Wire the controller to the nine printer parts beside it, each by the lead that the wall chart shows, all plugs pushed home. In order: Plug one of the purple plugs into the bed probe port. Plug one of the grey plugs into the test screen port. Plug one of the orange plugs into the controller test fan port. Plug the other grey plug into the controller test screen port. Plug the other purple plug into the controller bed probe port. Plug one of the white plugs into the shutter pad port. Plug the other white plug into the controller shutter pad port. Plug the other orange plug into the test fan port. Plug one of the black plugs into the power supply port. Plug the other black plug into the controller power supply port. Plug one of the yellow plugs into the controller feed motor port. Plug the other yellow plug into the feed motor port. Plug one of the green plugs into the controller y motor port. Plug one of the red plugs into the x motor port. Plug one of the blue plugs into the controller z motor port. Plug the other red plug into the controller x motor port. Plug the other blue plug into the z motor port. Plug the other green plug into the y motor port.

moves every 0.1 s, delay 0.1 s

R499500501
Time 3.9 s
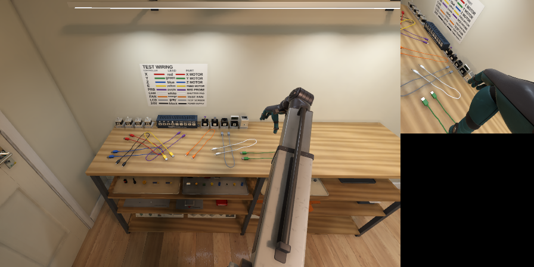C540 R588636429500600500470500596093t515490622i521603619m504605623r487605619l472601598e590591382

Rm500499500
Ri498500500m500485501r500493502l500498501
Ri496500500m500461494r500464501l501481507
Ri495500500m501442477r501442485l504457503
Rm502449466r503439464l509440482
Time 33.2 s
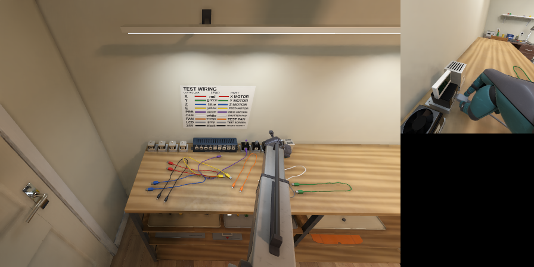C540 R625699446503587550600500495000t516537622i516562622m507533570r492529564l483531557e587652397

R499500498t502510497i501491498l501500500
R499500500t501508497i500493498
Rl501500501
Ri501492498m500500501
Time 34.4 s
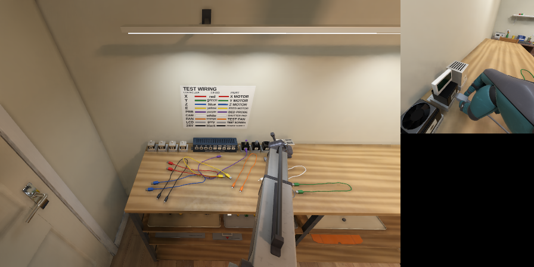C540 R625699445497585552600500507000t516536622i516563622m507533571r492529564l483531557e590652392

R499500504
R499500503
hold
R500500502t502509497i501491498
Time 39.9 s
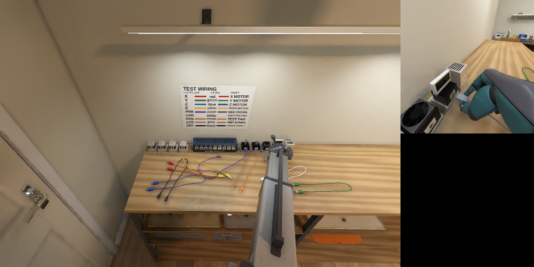C540 R625699444497581558600498507000t516537622i516563622m507533571r492529564l483531557e589654388

R500492490
R499491490499500500500
R498492489498500500500
R498496486496500501500
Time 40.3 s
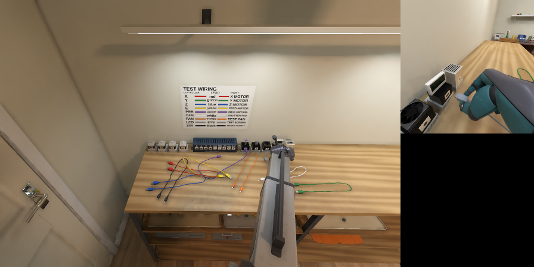C540 R625696439497582558600498507000t516537622i516563622m507533571r492529564l483531557e589652384

R498501484495500501500
R499505484495500500500
R499508486495500500500
R499510492t500507498l501500502
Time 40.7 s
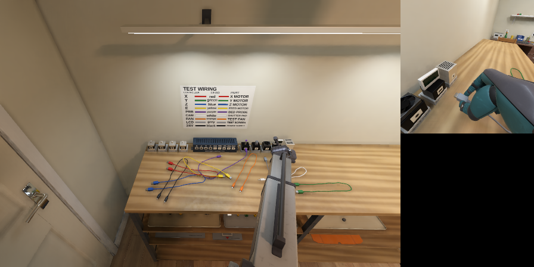C540 R624696432496585553600500507000t516537622i516563622m507533571r492529564l483531557e588649379

R499510497498500500500
R500510499
R499510500
R499511501
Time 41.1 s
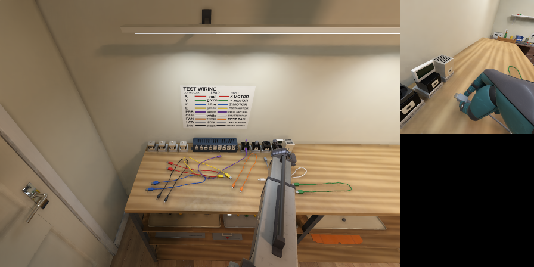C540 R624700430496587550600500507000t516536622i516563622m507533571r492529564l483531557e588652378

R499511501
R500510501
R500509500t500506498i500494499r500500499l500500501
R500507500t500502500i500498500r500500499
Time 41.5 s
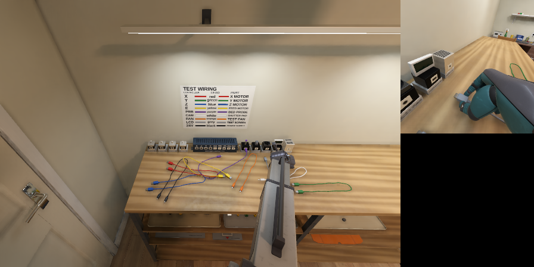C540 R624705430496587550600500507000t516536622i516563622m507533571r492529564l483531557e588656378

Rt500499500i501500500r499500500l501500500
Ri500501500r499500500l501500500
R499499501t500499500r500500499
R499498501t500499500i499501500r500500499
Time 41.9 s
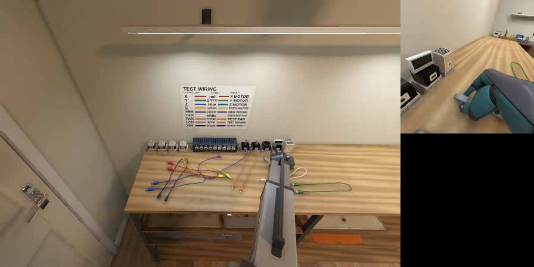C540 R624707430496587550600500507000t516535622i516564622m507533571r492529565l483530557e589658378

R499496501t500497500i500503500
R500492500t500496500i500504500
R500490500t500494499i500505500m500500504r500500503l500500502
R500493501t500492500i500505501m500501506r500499505l500501508
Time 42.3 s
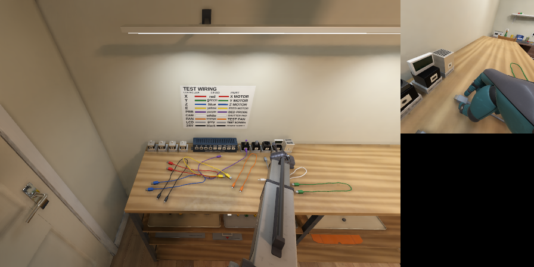C540 R624705430496587550600500507003t515532622i516567622m507533571r492529565l483530557e588656378

Rt500494500m499502510r499502509l500500506
Rm499502507r499502507l500502509
R499500500m499503505r499501504l500501506
R499498500i500499500m500501503r500501503l500501506
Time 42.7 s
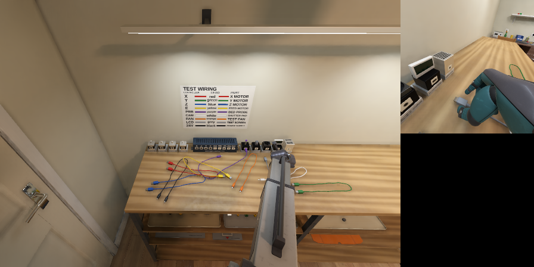C540 R624703430496587550600500507013t515525622i516572623m506534580r492530573l482531564e589654378

R499492500m500501503r500501503
R500485500m500500504
R500484497500501500500l500501502
R500487492500502500500i499499500
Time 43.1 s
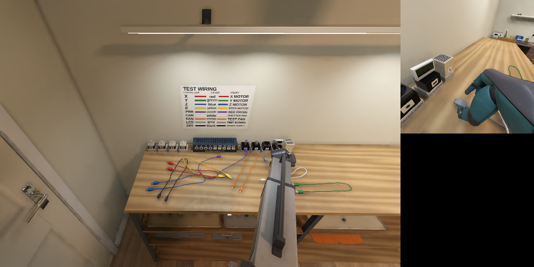C540 R624700430496587550600500507014t515525622i516571623m506536584r492531578l482532570e588652378

R501493487500503500500
R502499485500503500500
R501502489500502500500
R500501495
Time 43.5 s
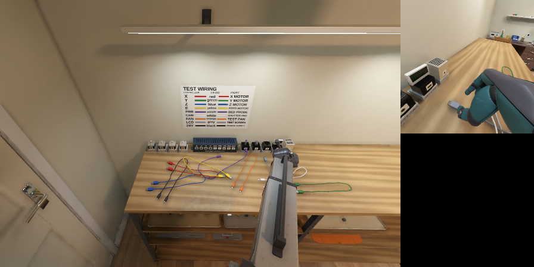C540 R625696424498587550600500504013t515525622i515570623m506536586r492531578l482532570e588649374

hold
hold
hold
R499508507
R498517513500501500500
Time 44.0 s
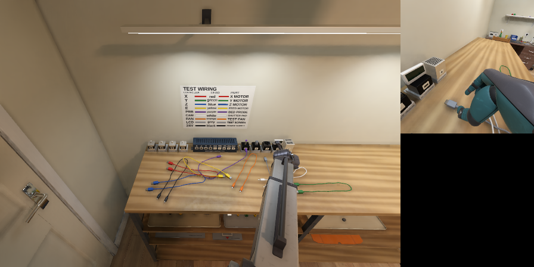C540 R625697423498587550600500503013t515525622i515570623m506536586r492531578l482532570e588649372

R498519514
R499517511500501500500t500502500i501495500
R500514508t500506500i501492499
R499511505t500509500
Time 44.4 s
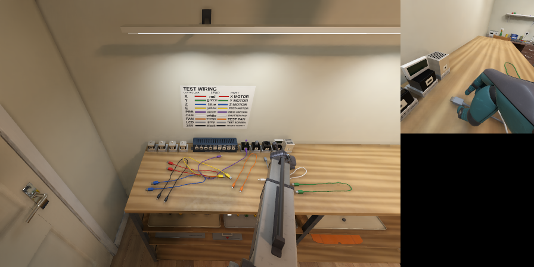C540 R624704428499587550600500502012t515525622i515569623m506536586r492531578l482532570e587655378

R499507502t499510500
R499504501t500505500
Rt499504500i500496500
Rt500503498i500501500
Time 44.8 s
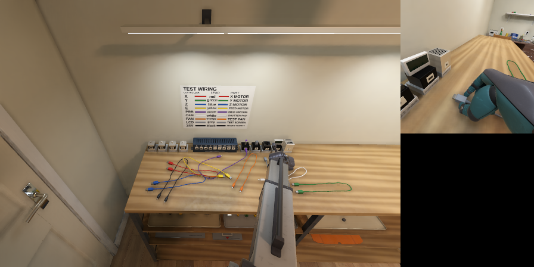C540 R624707429499586550600500502001t516534623i516563622m506536586r492531578l482532570e587658379

Rt500510496i501494499m500499497r500499496l501500497
Rt501516493i502487497m500498496l502499496
Ri502485496m500498496r500499496
R500500501t501518494i503482495m500498496r500499496l502499496
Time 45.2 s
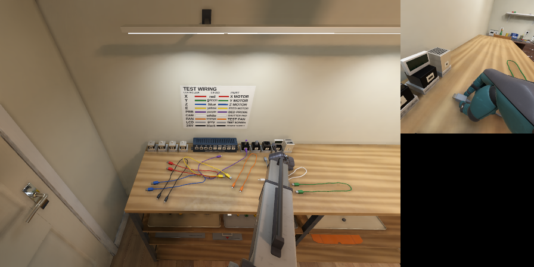C540 R624707429499587550600500502000t516536621i516562622m506534583r492530575l483531567e587658379

Rt500512496i502488497m501499496r500499496l501499496
R500501501t500510497i502490498m501499496r500499496l501499496
Rt500508497i501492498m500499496r500499496l501500496
R500500500m500499496r500499496l501500497
Rt500510497i501490498m500499496r500499496l501500497
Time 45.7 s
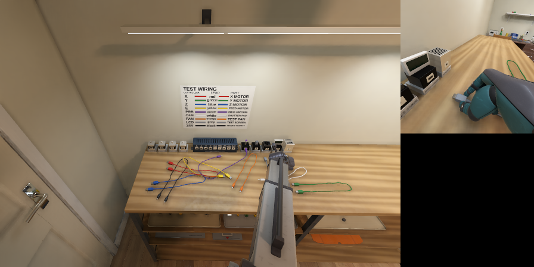C540 R624707429499587550600500502000t516536622i516562622m507533578r492529571l483530562e588658379

R499498501t500509497i501492498m500499496r500499496l500500498
R499495501t500508498i501493499m500500497r500500496
R499493501m500500497l500501499
R500490501m500501498
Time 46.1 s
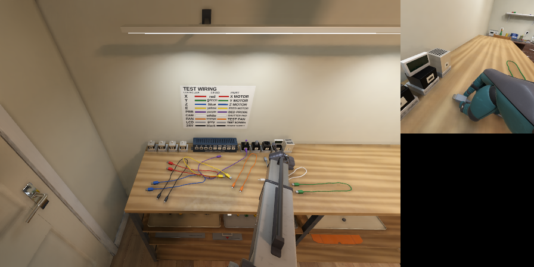C540 R624706429499587550600500502000t515535622i516562622m507532573r492528567l483530558e587657379

R500486501t501509497r500501498
R499484501
R499484500
R499487500
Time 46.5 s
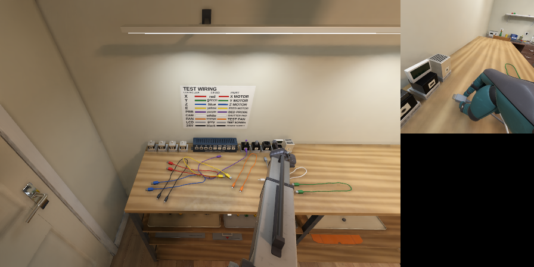C540 R624700429499587550600500502000t515535622i517562622m507533571r492529565l483531557e587651379

R500490501
R500495501
hold
hold
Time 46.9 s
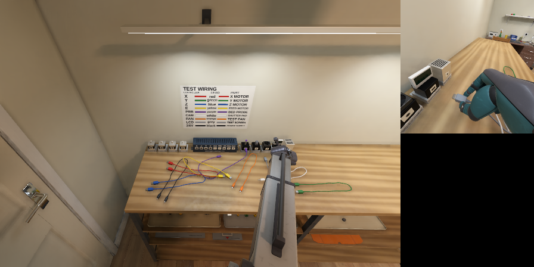C540 R624696429499587550600500502000t515535622i517562622m507533571r492529565l483531557e587649379

R499500501
hold
R500499508500501500500
R501497522500504500500
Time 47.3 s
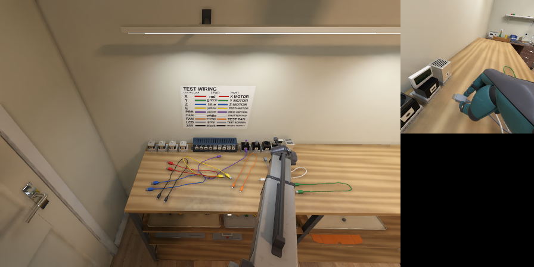C540 R624696429499587550600500502000t515535622i517562622m507533571r492529565l483531557e587649379

R501499528500504501500
R501504525500503501500t502509497i500493498r499500498l501500501
R501508517t502511496i500492498
R500509513t502509497i500493498
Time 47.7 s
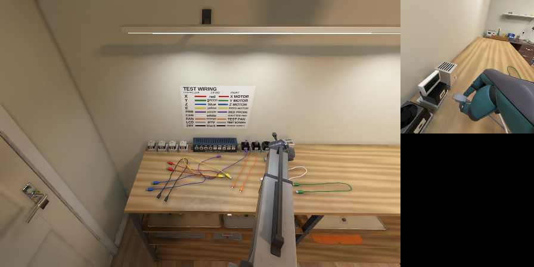C540 R625697439501587550600501497000t515535622i516562622m507533571r492529565l483531557e588649389

R499507509
R499504505t502508498
Rt501508498
hold
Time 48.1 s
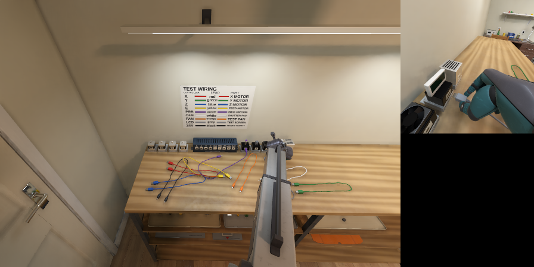C540 R625700442501587550600501496000t516536622i516563622m507533571r492529565l483531557e588652393

hold
hold
R499500504500498500500
R499500506500497500500
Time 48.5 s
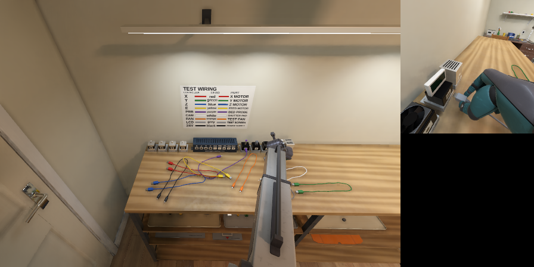C540 R625700442501586550600501496000t516536622i516563622m507533571r492529565l483531557e588652393

R499500506500498500500
R499500505500499500500
R499500505
R500500504
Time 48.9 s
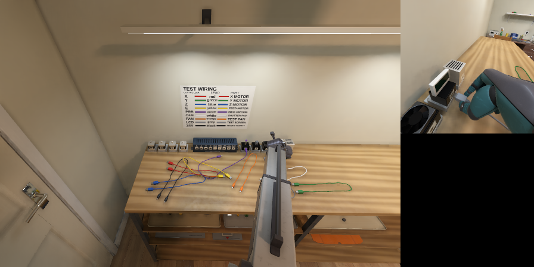C540 R625700445499586550600501499000t516536622i516563622m507533571r492529565l483531557e589652394

R500500504
R500500504
R499500503t501509497i501491498
Rt502510496i502489498r500500498
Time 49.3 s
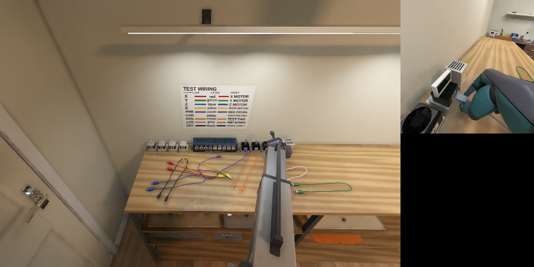C540 R625700446499586550600501499000t515536622i516563622m507533571r492529565l483531557e589652396

Rt502512495i502487497m500500499
Rt502514495i502485496
Rt502515494i502483495l501500500
Rt503517493i503482494
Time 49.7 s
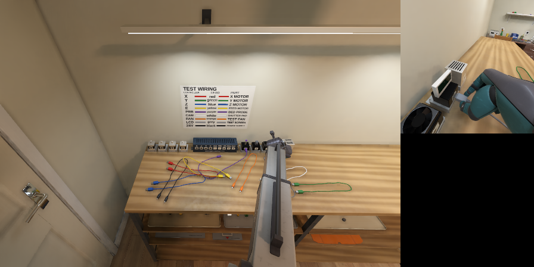C540 R625699446499586550600501499000t515537622i516562622m507533571r492529565l483531557e589652396

Ri503482495
hold
hold
R499500503
